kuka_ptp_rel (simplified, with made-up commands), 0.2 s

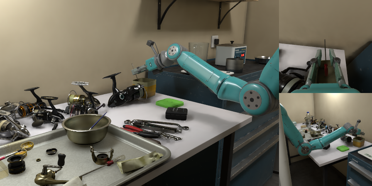R joints 9 21 90 23 -49 -24, 1086 -56 114, 90 15 -41, 17 -99 1, 24. Camera 199 799 327, 69 -68 -25, -70 -71 0

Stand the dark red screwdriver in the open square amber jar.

PTP_REL {A1 0.13, A2 -0.44, A3 0.99, A4 -0.03, A5 -0.55, A6 0.12}
